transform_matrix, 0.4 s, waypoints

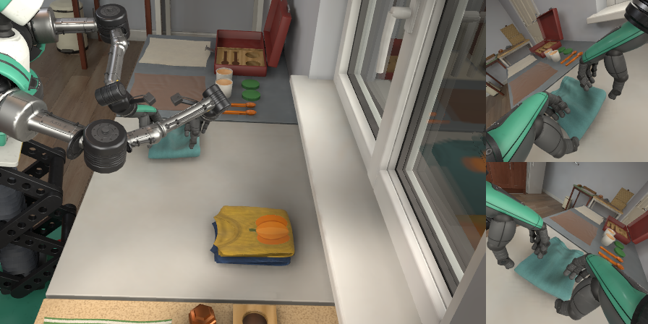R 553 -99 72, -22 1 -98, 4 100 1, 47, tips 15 16 124, 21 78 126, 4 78 125, -12 78 122, -28 81 110. L 448 -79 70, 20 -13 -97, -55 -84 0, 47, tips 15 -16 124, 21 -78 125, 4 -78 125, -13 -79 122, -28 -81 109. Base. Camera 364 -1305 870, 23 78 -58, 97 -24 6
right matrix: -0.975 0.036 -0.220 0.553 0.034 0.999 0.014 -0.099 0.220 0.006 -0.975 0.072; gripper: 0.047; thumb: 0.015 0.016 0.124; index: 0.021 0.078 0.126; middle: 0.004 0.078 0.125; ring: -0.012 0.078 0.122; little: -0.028 0.081 0.110
left matrix: 0.811 -0.548 0.205 0.448 -0.531 -0.837 -0.133 -0.079 0.244 -0.001 -0.970 0.070; gripper: 0.047; thumb: 0.015 -0.016 0.124; index: 0.021 -0.078 0.125; middle: 0.004 -0.078 0.125; ring: -0.013 -0.079 0.122; little: -0.028 -0.081 0.109
base: 0.000 0.000 0.000

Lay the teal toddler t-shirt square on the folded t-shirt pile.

right matrix: -0.974 0.035 -0.223 0.552 0.034 0.999 0.009 -0.102 0.223 0.001 -0.975 0.069; gripper: 0.048; thumb: 0.015 0.015 0.124; index: 0.021 0.078 0.125; little: -0.028 0.080 0.109
left matrix: 0.812 -0.548 0.200 0.447 -0.529 -0.837 -0.141 -0.082 0.244 0.008 -0.970 0.069
base: 0.000 0.000 0.001
